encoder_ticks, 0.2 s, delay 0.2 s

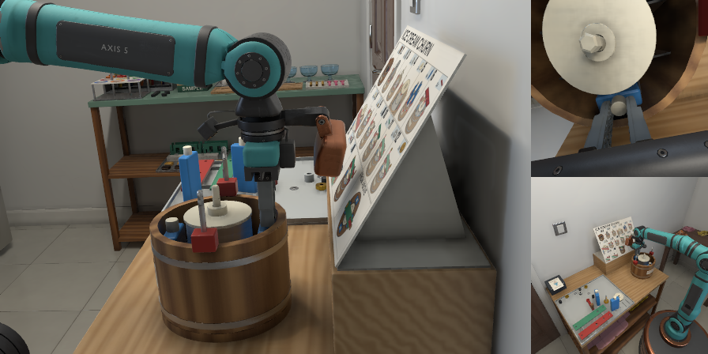R joints -12 -2 103 0 80 -5, 617 114 953, -1 0 -100, -29 96 0, 19. Camera 930 -628 1284, -37 87 -32, 93 37 -7
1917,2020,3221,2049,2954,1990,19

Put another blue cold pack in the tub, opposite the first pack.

1916,2021,3228,2049,2945,1991,0
